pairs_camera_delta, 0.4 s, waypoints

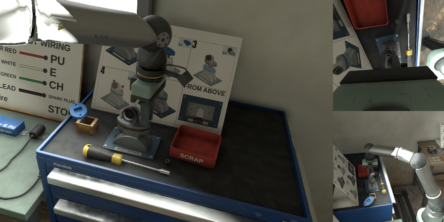R -51 18 710, -11 82 56, -34 50 -80, 17. Camera 522, 11 -82 -57

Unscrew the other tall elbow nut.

rotation rx=-1.7 ry=+12.9 rz=+9.0 grip=-17
